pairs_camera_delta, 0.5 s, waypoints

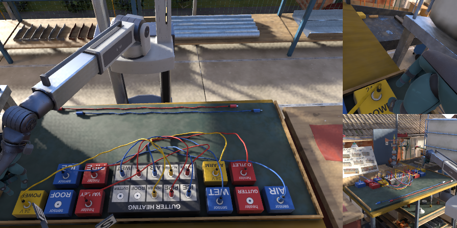R -489 235 762, 17 82 55, -79 45 -42, 8, tips 15 29 122, 15 67 123, 6 36 86, -8 32 78, -18 32 70. Base. Camera 849, 0 -64 -77

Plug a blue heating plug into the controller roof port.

position x=+58 y=-80 z=-35 rotation rx=+4.1 ry=-15.6 rz=-11.9 grip=+1 thumb thumb_x=+0 thumb_y=+0 thumb_z=+0 index index_x=+0 index_y=+0 index_z=+0 middle middle_x=+0 middle_y=+0 middle_z=+0 ring ring_x=+0 ring_y=+0 ring_z=+0 little little_x=+0 little_y=+0 little_z=+1 | base forward=+0 left=+0 turn_left=+0.0
